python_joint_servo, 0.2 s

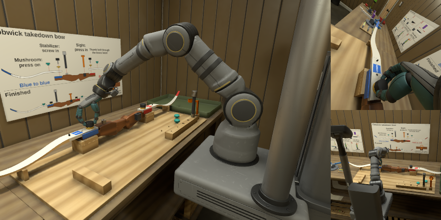R joints -19 39 -19 82 56 47 -82, 583 142 117, 0 0 -100, 59 81 0, 24, tips 11 19 104, 20 56 105, 5 56 105. Torso joints 580. Base. Camera -30 578 388, 50 -82 -29, -85 -53 3
arm.servo_j([-0.333, 0.678, -0.326, 1.429, 0.972, 0.825, -1.426])
arm.gripper.move(0.024)
arm.move_thumb(0.011, 0.019, 0.104)
arm.move_index(0.020, 0.056, 0.105)
arm.move_middle(0.005, 0.056, 0.105)
torso.move(0.580)
base.move(0.000, 0.000, 0.000)

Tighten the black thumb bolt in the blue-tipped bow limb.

arm.servo_j([-0.688, 0.606, -0.600, 1.639, 0.851, 0.454, -0.700])
arm.gripper.move(0.010)
arm.move_thumb(0.015, 0.045, 0.096)
arm.move_index(0.018, 0.044, 0.101)
arm.move_middle(0.005, 0.042, 0.099)
